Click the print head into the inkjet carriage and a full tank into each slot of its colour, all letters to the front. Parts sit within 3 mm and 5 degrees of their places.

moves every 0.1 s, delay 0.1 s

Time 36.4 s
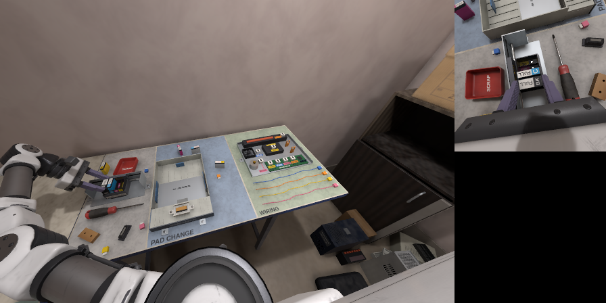C544 R374633339553584514525500403047e406583266

R499500500
hold
R500500500
hold
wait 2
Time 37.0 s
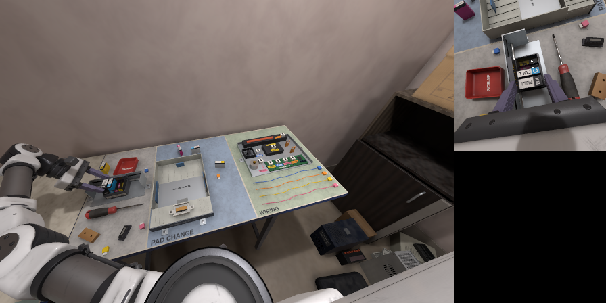C544 R373633339553584514525501403057e406583266

R501486501500499502500
R503472504501498505500
R508467510502496514500
R515473516503495522500
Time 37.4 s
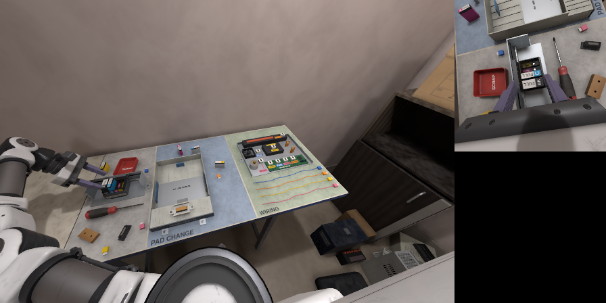C544 R374625340548586516527503404057e405580264

R519481520505494528500
R521487522507494530500
R524493525508493531500
R527495528508493531500
